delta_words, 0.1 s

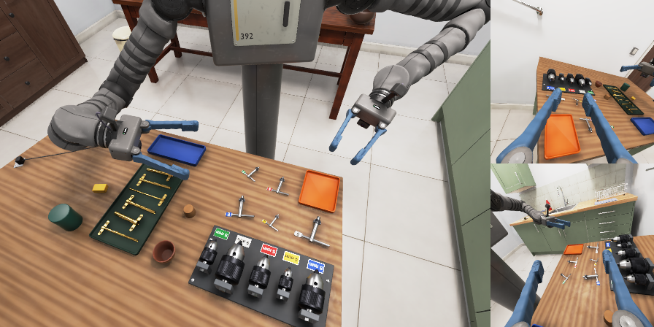R -150 442 385, 96 28 -3, -5 9 -99, 124. L 233 488 401, -61 24 -75, -79 -18 59, 45. Camera 667, -3 80 61, 100 4 0

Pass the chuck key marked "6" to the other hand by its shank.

R right 9 down 8 near 7 tipnear 1 tipleft 1 L left 15 down 10 near 6 tipaway 1 tipright 1
